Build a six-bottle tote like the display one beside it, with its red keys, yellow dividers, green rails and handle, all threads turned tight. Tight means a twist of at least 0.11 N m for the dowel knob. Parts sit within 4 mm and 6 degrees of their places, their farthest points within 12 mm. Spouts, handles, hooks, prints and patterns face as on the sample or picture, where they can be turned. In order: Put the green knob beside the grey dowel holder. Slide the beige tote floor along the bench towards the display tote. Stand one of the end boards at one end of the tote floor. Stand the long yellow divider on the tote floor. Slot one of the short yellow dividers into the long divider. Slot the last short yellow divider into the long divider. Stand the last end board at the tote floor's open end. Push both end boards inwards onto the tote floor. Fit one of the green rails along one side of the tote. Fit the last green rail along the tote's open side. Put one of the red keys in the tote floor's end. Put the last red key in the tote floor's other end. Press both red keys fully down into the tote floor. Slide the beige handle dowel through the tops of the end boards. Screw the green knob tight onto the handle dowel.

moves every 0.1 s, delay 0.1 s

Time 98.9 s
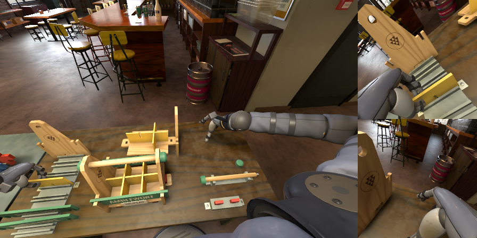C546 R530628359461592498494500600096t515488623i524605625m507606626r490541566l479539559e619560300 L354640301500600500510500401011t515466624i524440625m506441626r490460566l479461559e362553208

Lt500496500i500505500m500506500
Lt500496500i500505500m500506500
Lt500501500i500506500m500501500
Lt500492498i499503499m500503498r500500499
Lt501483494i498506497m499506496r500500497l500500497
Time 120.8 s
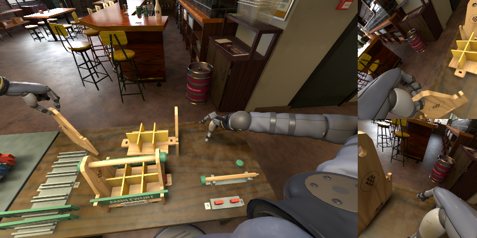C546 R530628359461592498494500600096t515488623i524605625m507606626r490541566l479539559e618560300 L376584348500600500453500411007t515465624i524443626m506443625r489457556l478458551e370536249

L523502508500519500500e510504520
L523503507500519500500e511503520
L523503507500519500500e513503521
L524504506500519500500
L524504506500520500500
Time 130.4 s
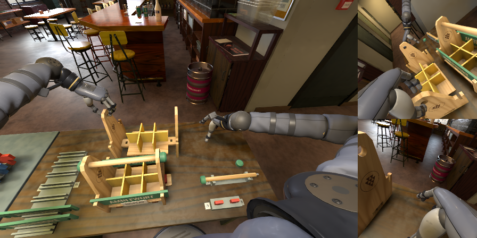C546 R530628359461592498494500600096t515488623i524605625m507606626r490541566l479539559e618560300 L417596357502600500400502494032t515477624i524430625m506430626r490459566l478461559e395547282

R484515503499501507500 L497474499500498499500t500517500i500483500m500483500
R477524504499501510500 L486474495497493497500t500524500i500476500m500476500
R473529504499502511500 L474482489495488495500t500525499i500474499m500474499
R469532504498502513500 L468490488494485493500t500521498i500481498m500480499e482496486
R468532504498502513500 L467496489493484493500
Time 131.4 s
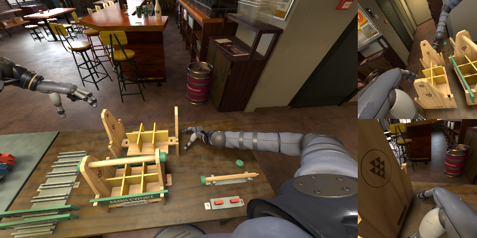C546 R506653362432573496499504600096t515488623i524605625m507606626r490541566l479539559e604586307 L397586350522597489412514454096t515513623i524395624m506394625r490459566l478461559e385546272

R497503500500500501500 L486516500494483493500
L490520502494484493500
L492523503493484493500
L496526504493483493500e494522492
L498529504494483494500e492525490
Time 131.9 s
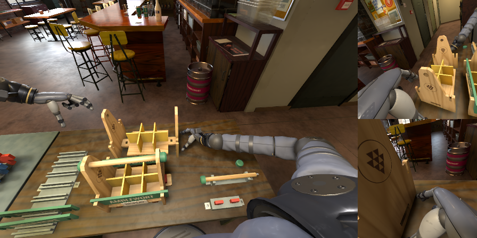C546 R503656363429571496499505600096t515488623i524605625m507606626r490541566l479539559e603589306 L391596351538592486433516428096t515512623i524395624m506394625r490459566l478461559e382553269

L500532504494483494500e493523490
L502534505494484493500e497520491
L506537505494484493500e497519492
L509540505493483493500
L511543505493483493500
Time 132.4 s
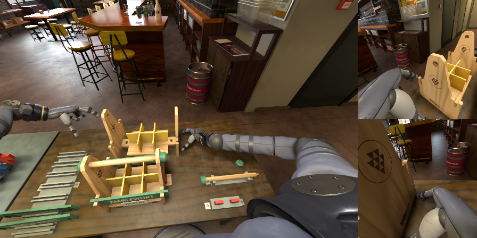C546 R503656363430571496499505600096t515488623i524605625m507606626r490541566l479539559e603589306 L392613353553584489460513409096t515512623i524395624m506394625r490459566l478461559e379565264

L513545505494483494500
L516547504494483494500
L518549503494484493500
L519550503494485494500
L519547502494486495500
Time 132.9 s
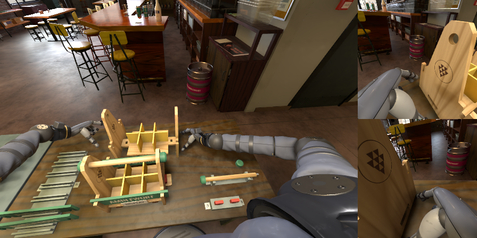C546 R503656363430571496499505600096t515488623i524605625m507606626r490541566l479539559e603589306 L400638356566575497491504400096t515512623i524395624m506394625r490459566l478461559e381578260

L516538501496488496500
L512527500497492497500e510520497
L506514500499496498500
L502505500
L500500500500499500500
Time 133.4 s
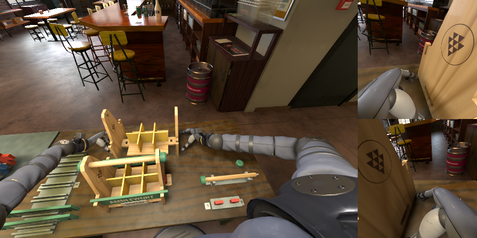C546 R503656363430571496499505600096t515488623i524605625m507606626r490541566l479539559e603589306 L408655357571570504509497401096t515512623i524395624m506394625r490459566l478461559e386590259

hold
hold
hold
hold
hold
L500500500
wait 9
R494499500 L505500501
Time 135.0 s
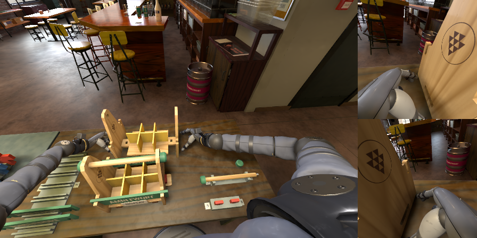C546 R503656363430571496499505600096t515488623i524605625m507606626r490541566l479539559e603589306 L408655357571570505510497401096t515512623i524395624m506394625r490459566l478461559e386590259

R488499500 L510501501499499500500
R487499500 L512501500
R489500500e493503505 L510500500500499500500
R490500499e493502505 L509499501
R491500499e494503504 L509500500
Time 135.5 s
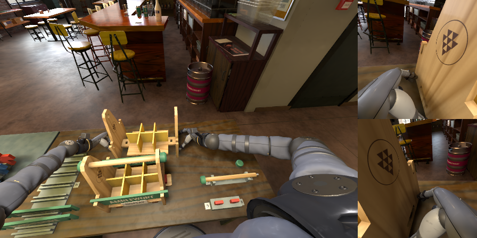C546 R499655363430571496499505600096t515488623i523605625m507606626r490541566l479539559e600591308 L412656357571570506512496401096t515512623i524395624m506394625r490459566l478461559e386590258

R493500499t501500500 L506500500t501500500
L503501500
Ri501502499
Ri502502499 Lt502500500
Rt503501500i502503499 Lt503500500
Li501502500
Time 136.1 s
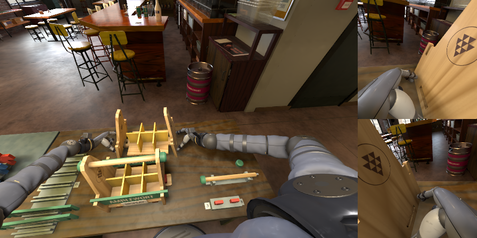C546 R497655363430571496499504600096t514487623i523604625m507606626r490541566l479539559e598591309 L414655358571570506512496401096t514513623i523394624m506394625r490459566l478461559e385590258

Li501503501
Rt503502501 Li501505501
Rt503502501 Lt504499501i501508503
Rt504502501i502501500 Lt504498501i501509503
Rt504502500 Li501510503
hold
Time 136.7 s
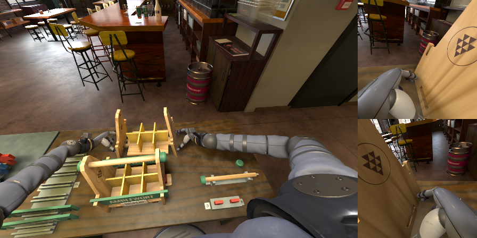C546 R497655363430571496499505600096t514488623i523607624m507606626r490541566l479539559e598591309 L414655358571570506512497401096t515513623i523397625m506394625r490459566l478461559e385590258

Rt504503501 Li501509502
Rt505503501
Rt505504501 Lt503497501i501508502
Li501508502
Ri502499501 Li501508502
hold
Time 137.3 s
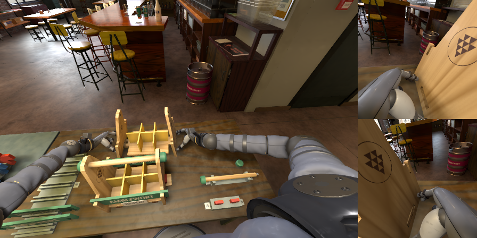C546 R497655363430571496499505600096t516489623i524608623m507606626r490541566l479539559e598591309 L414655358571570507513497401096t516512623i523401626m506394625r490459566l478461559e385590258

R498500500i501497501 Lt502498500
Li501505501
hold
Rt502502500 Lt501498500i501504500
Lt500497500i501503500
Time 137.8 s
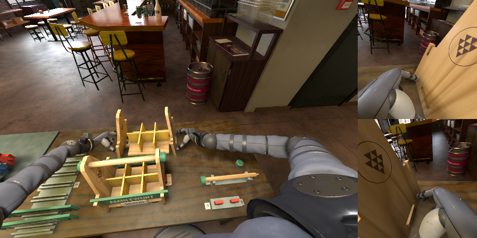C546 R497655363430571496499504600096t517490623i524605625m507606626r490541566l479539559e598591309 L414655358571570506512497401096t517511623i523403627m506394625r490459566l478461559e385590258

Lt501497500i501502500
Rt501502501 Lt502498500i501503501
Lt503498501
Ri500501500 Lt501498501i501504501
Lt500498501
hold
Rt501501500 Lt499499499i500503500
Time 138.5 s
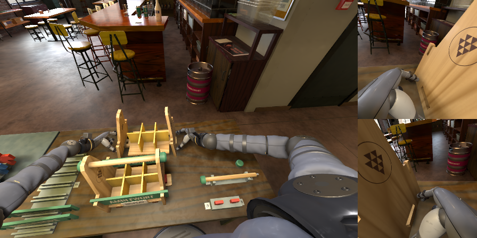C546 R496655363430571496499505600096t516491623i524606624m507606626r490541566l479539559e598591309 L414655358571570506512496401095t517508623i524403626m506394625r490459566l478461559e385590258

hold
hold
Rt500501500 Lt499502500i500504501
Lt499504501i500505502
Li500506502
Lt500502500i501503501
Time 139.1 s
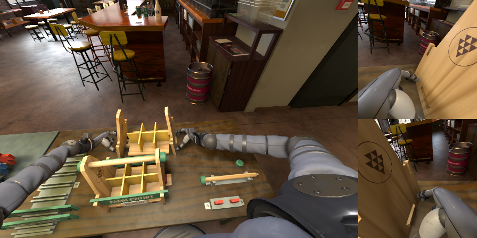C546 R496655363430571496499505600096t516492623i524606624m507606626r490541566l479539559e598591309 L414655358571570506512497401096t515510623i523403626m506394625r490459566l478461559e385590258

hold
Li501501500
Ri500499500 Lt500501500i501500499
Li501499499
Ri500498501
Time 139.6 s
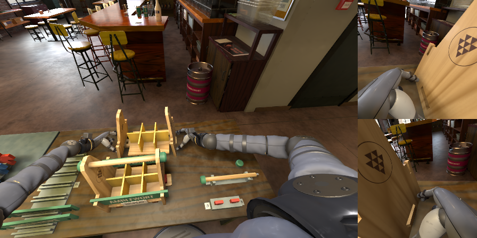C546 R496655363430571496499505600096t516491623i524606624m507606626r490541566l479539559e598591309 L414655358571570507512497401096t515512623i523403627m506394625r490459566l478461559e385590258

hold
Ri501498501
Li501501501
Li501502501
Li501503501
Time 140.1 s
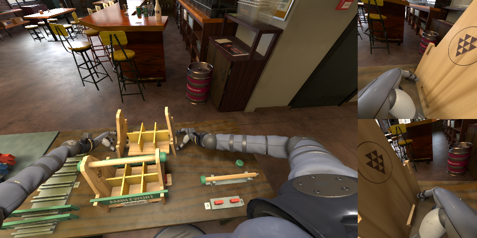C546 R496655363430571496499505600096t516491623i523606624m507606626r490541566l479539559e598591309 L414655358571570506512496401096t515512623i523402626m506394625r490459566l478461559e385590258

hold
Li501502500
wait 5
Li501503501
hold
Li500503501
R498501499i501499500 L502501500
R495501499 L505502500
R492502499 L508503500
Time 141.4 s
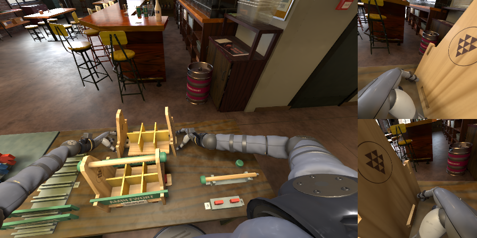C546 R496655363430571496499504600096t515491623i524605625m507606626r490541566l479539559e598591309 L414655358571570507513497401096t515512623i523403627m506394625r490459566l478461559e385590258

R490502499 L510503500
R489502499t502502501i501502500 L511503500i501502500
R489502499i501503499 L512503500
R489502499i501503499 L513503500i501501500
R489500499t503502500 L514503499t501499500i501502500
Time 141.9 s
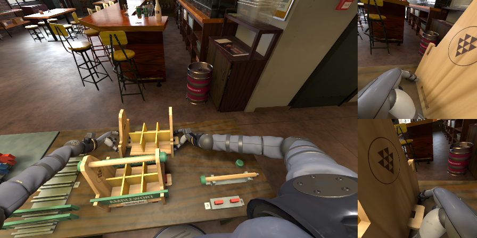C545 R492656363430571496499504600096t513491623i523605624m507606626r490541566l479539559e595593310 L417655358571570507513497401096t514513623i522403626m506394625r490459566l478461559e385590259

R488500499t505501500i502501500 L515503500t503499500i502503501
R490500500 L510501500i502502500
R491499499t505501501 L509500500t503499501i501502501
R492499499 L508499500t502499501i501502501
R491499499 L510500500t500500501
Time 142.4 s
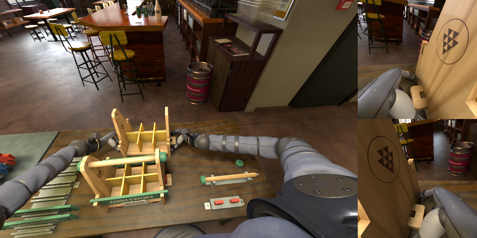C546 R489656362430571496499504600096t514491623i523606624m507606626r490541566l479539559e593595311 L422656358571571506513496401096t515512623i523403626m506394625r490459566l478461559e386590259

hold
Rt506501500 Lt503500500i503502500
Li504501500
R495500498i503501500 L507501499t505500500
R500499499i504501500 L501500499i505501500
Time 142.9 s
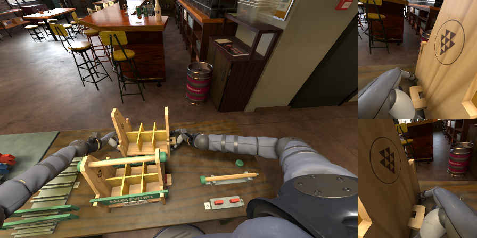C546 R488656362430571497500504600096t513491622i522606624m507606626r490541566l479539559e592595311 L422656358570571507513496401096t512512623i521402626m506394625r490459566l478461559e385589259

R505498499 L497500499t506500500
L497499499
R502499500t502500500 Lt500501500
Rt498498501i499500500 Lt498501500
Rt497497501i498500500 Lt497500500i500501500
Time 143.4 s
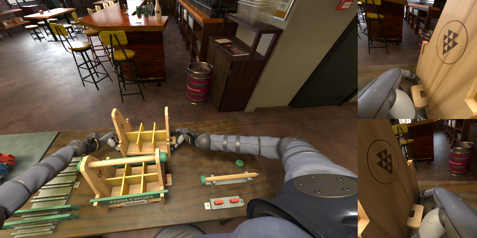C546 R489655362430571496499505600096t518491623i526606624m507606626r490541566l479539559e594595310 L421655358571570506512496401096t517512623i526402626m506394625r490459566l478461559e386590259

Rt497497500
L500500500i499502500
Li498502501
hold
Li499493499
Li500491498
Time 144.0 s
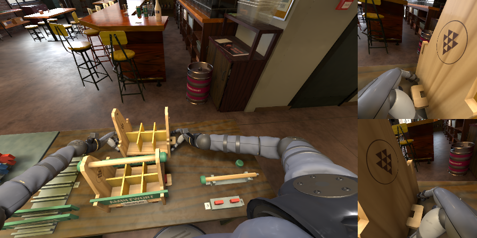C546 R489655362430571496499505600096t515488623i524605624m507606626r490541566l479539559e594595310 L421655358571570506512496401096t515512623i524404627m506394625r490459566l478461559e386590258

Li500491497
hold
L494497500e497494501
L486493499i500497499e495492500
L482491499e495494498
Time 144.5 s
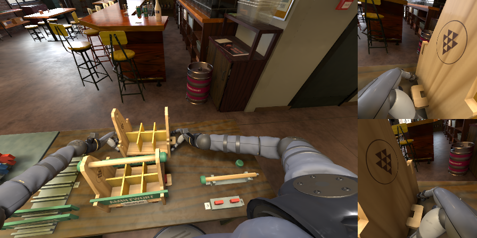C546 R489655362430571496499505600096t515488623i524605624m507606626r490541566l479539559e594595310 L420655358571570505512496401096t515512623i523398625m506394625r490459566l478461559e385589259

L483492499
L489494499
hold
L500499500
hold
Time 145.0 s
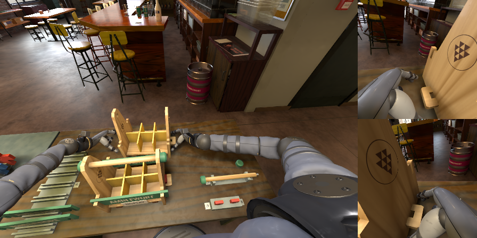C546 R489655362430571496499505600096t515488623i524605624m507606626r490541566l479539559e594595310 L414652357571570506512496401096t515512623i524395625m506394625r490459566l478461559e383587258

hold
hold
R508496500
R516492501
R519491501
R516492500
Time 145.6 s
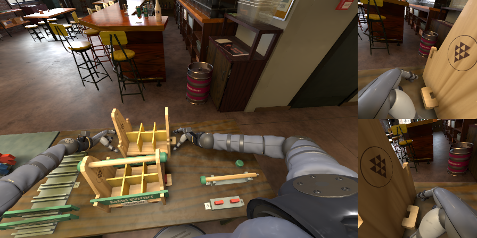C546 R494653362430571496499504600096t515488623i524605624m507606626r490541566l479539559e596593309 L414652357571570506512496401096t515512623i524395625m506394625r490459566l478461559e383587258

R509495500
hold
R500500500
hold
hold
hold
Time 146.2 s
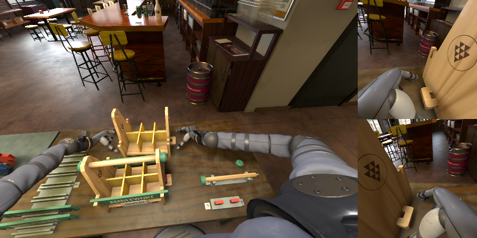C546 R497652362430571496499505600096t515488623i524605624m507606626r490541566l479539559e600590308 L414652357571570506512496401096t515512623i524395625m506394625r490459566l478461559e383587258

R500496500e500494502 L500496500e500496500
R500489500e500487502 L499489500e500488500
R500480500e500480501 L499480500e499481500
R500475500e500477501 L500475499e498477499
R500473500e501476501 L501473499e498476499
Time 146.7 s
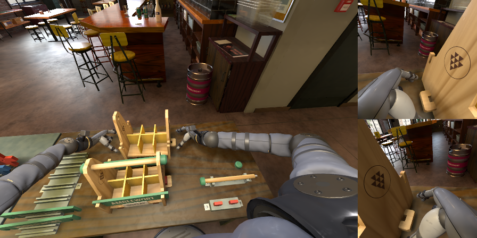C546 R497651362430571496499505600096t515488623i524605624m507606626r490541566l479539559e600590309 L414651357571570506512496401096t515512623i524395625m506394625r490459566l478461559e383588258

R500476500e500477501 L500476500e499477500
R500481500e499480500 L500481500e501480501
R500488500e498485499 L500488500e503485501
Re498493499
hold
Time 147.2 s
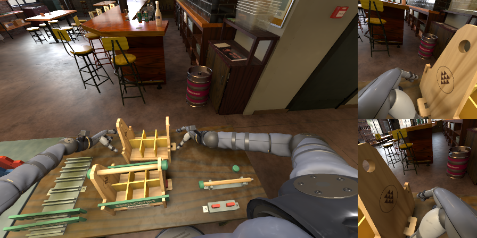C546 R497652363430571496499505600096t515488623i524605624m507606626r490541566l479539559e600589309 L414652357571570506512496401096t515512623i524395625m506394625r490459566l478461559e383587258

hold
hold
hold
hold
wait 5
R510498504501498497500 L494499488500500502500t500488502i500506501m500507501
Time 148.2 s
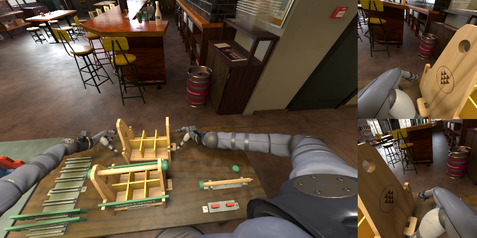C546 R497652363430571496499505600096t515488623i524605624m507606626r490541566l479539559e600589309 L414652357571570506512496401096t515512623i524395625m506394625r490459566l478461559e383587258

R522498510503495493500 L488498474501499504500t500482502i500512501m500513501
R532497514504492490500 L482497462502499506500m500512500
R537497515504491488500 L479497455503499506500t500488500m500511500
R540498516505491487500 L477496453503499507500t500489500i500506499m500511500
R538500515504491487500 L477496453503499508500t500487500i500509500m500512500
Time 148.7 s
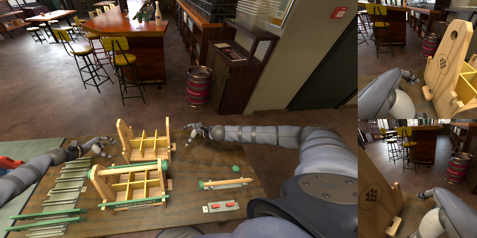C546 R510651368440580493489500599096t515488623i524605624m507606626r490541566l479539559e604579311 L406651343565576509513500401072t515494625i523408626m506407625r490459566l478461559e373583243

R531500512503492490500 L477496453502499509500t500487500i500510500m500512500e482479456
R523499509503494493500 L476497452502499509500t500490500i500510500m500512500e485477457
R513500504e501489503 L476497453502499510500t500491500i500511500m500512500
R504500501500499498500e499494503 L476497453502499510500t500491500i500512500m500513500
R500500500500500499500e499499501 L476497453502499511500t500497500i500513500m500506500
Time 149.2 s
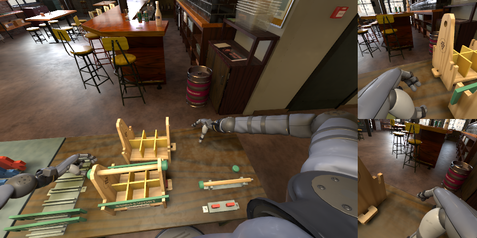C546 R525651374454589492477497597096t515488623i524605624m507606626r490541566l479539559e607568313 L393649318551585514516507401038t515477625i523422626m506426626r490459566l478461559e364571219

L476499453502499512500t500496500i500507500m500506500
L476500453501499513500t500500499i500502499m500502499
L478500456501499513500t501494499i500502499m500505499
L485500470501499509500t500500499m500501500
L492501485500499504500t501495499i500504500m500503499
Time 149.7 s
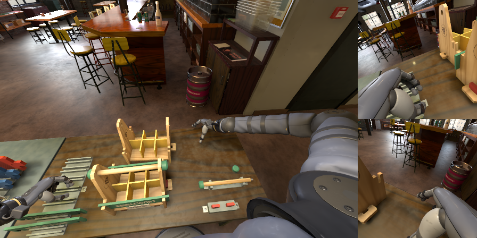C546 R525652374455589492477497597096t515488623i524605624m507606626r490541566l479539559e607568313 L380649293529594518516514402022t515471624i523433625m506436625r490459566l478461559e364560197

L496502493500500502500t501490497i499506499m500505498r500500497l501500497
L496501494500500503500t501486496i499507498m500506497
L496501493500500503500t499504501i500499500m500497501r500500501l500500501
R500499499 L496500492500500503500t499509503i501496501r500500502l500500502
L497501492500500502500e500495497
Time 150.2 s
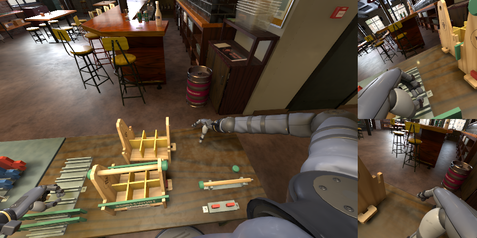C546 R525652374455589492477497597096t515488623i524605624m507606626r490541566l479539559e607568313 L376650287523595519515516402005t516460621i523440624m506441623r490460564l479461557e365558193

L497500493500500502500r500500501e500495497
Re501500500 L496501493500499503500e500492500
L496502492500499503500e500495497
L495500492501499503500e501498494
L496502490500500503500e502499492
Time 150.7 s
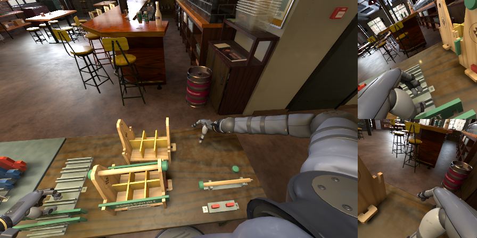C546 R525652373455589492477497597096t515488623i524605624m507606626r490541566l479539559e607568313 L374651283518596520515517403020t515471625i524436625m506436625r490460566l479461559e365555192

L494501488500500505500e503499490
L492504483500499507500e505499486
L490505479500499508500e507499483
L490505479500500508500
Re499500500 L490505479501500509500e508502482
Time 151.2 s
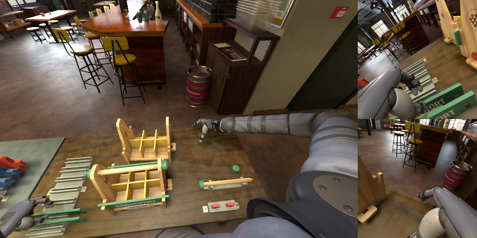C546 R525651374455589492477497597096t515488623i524605624m507606626r490541566l479539559e607567313 L370651275508598520515518403020t515471625i524436625m506436625r490460566l479461559e367554185

L491505481501499508500
L494503488501499505500
L498503494499500502500
hold
hold
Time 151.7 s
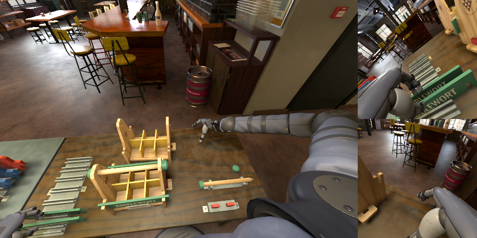C545 R525651374455589492477497597096t515488623i524605624m507606626r490541566l479539559e607568313 L366653268497598521513521403020t515471625i524436625m506436625r490460566l479461559e370554179

L499508501
L498516500
L499517500501500500500
L500516500
L500510500
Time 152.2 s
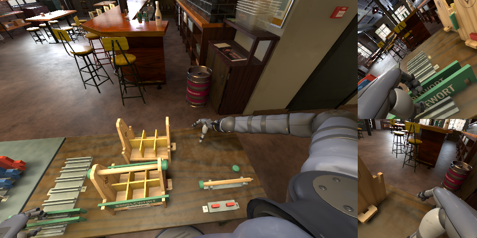C546 R525651374455589492477497597096t515488623i524605624m507606626r490541566l479539559e607568313 L366658268497598521513521403020t515471625i524436625m506436625r490460566l479461559e367555185

hold
hold
hold
hold
hold
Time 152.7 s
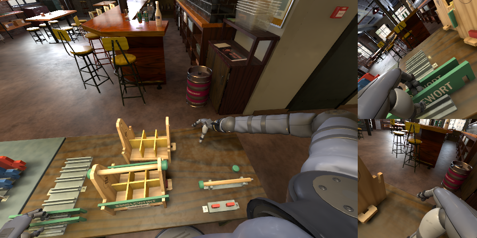C546 R525651374455589492477497597096t515488623i524605624m507606626r490541566l479539559e607568313 L365661268497598521513521403020t515471625i524436625m506436625r490460566l479461559e366555188

Lt500494500i500504500m500505500
hold
Lt500494500i500504500m500505500
Lt500495500i500504500m500505500
Lt500495500i500504500m500505500
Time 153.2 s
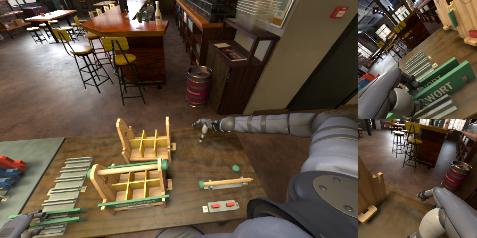C546 R525651374455589492477497597096t515488623i524605624m507606626r490541566l479539559e607568313 L366661268497598521513521403010t515465625i524440625m506441625r490460566l479461559e366555188

Lt500495500i500504500m500505500
Lt500500499i500505500m500500499
Lt500494498i499502499m500503498
Lt501484494i499505497m499507496r500500498l500500498
Lt503476490i498508496m499511495r500500497
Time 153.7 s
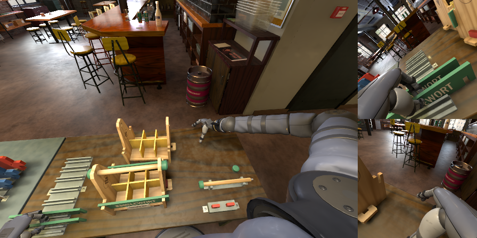C546 R525651374455589492477497597096t515488623i524605624m507606626r490541566l479539559e607568313 L366661268497598521513521403005t515464625i524443625m507443625r490460566l479461559e366555188

Lt503476490i498509496m499511495l501500497
Lr500500497
Li498510496m499511495r500500497l501499498
Ll501499498
Lr500500497l500500498
L500492500l500500498
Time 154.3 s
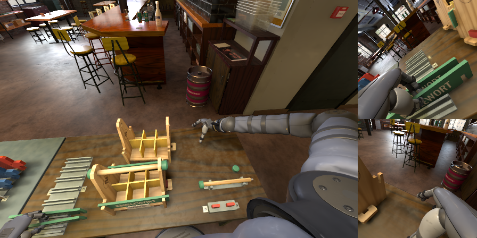C546 R525651374455589492477497597096t515488623i524605624m507606626r490541566l479539559e607567313 L366661268497598521513521403003t515461624i523443625m506444625r490460561l479460555e366555188

L500479500e508497477
Re500499500 L500465500500502500500r500499497l500499498e513493468
L499455499500507500500
L499449500500512500500
L500445505500515500500t502478491r500499499l500499499
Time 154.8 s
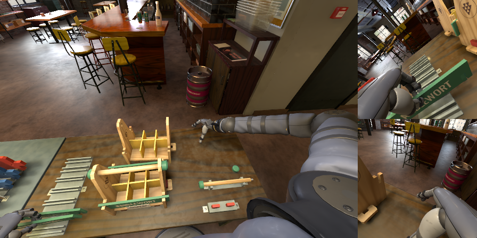C546 R525651374455589492477497597096t515488623i524605624m507606626r490541566l479539559e607568313 L365649268498598521509521403003t515461624i523443625m506444625r490459557l478459552e371552176

L501444511500516499500
L504444515501516499500
L507447519501515499500r500499499
L510450524500514500500
L513453529500514500500
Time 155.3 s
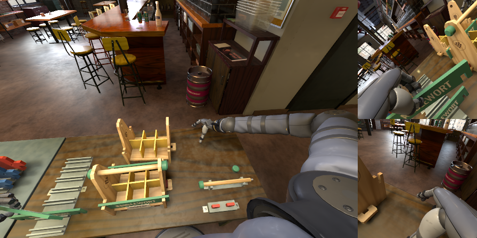C546 R525651374455589492477497597096t515488623i524605624m507606626r490541566l479539559e607568313 L367619273505598521482521404003t515461624i523443625m506444625r490458556l478458551e375548169

L515457533500513499500
L517461536499511499500
L520465539499509500500
L522468541500508500500
L524472543501507500500
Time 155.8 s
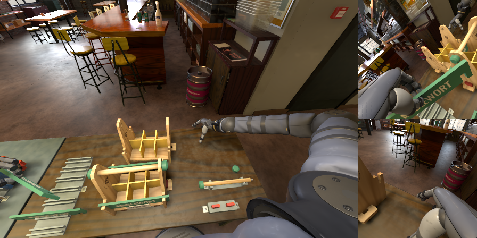C546 R525651374455589492477497597096t515488623i524605624m507606626r490541566l479539559e607568313 L376597291509598518461520410003t515461624i523443625m506444625r490458556l478458551e368550183

L525476545500506500500
L527480546500505500500
L528484547500503500500
L529487547500502500500
L530490547
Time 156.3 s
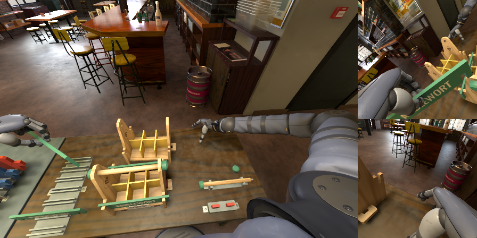C546 R525651374455589492477497597096t515488623i524605624m507606626r490541566l479539559e607568313 L389585315511598516452520415003t515461624i523443625m506444625r490458556l478458551e362551210

L531494546
R500500500e500500500 L532497546500499500500e508494550
Re499500501 L532501545500498501500e512493549
L533504545500497501500e515495549
L534509544500496501500e518499548
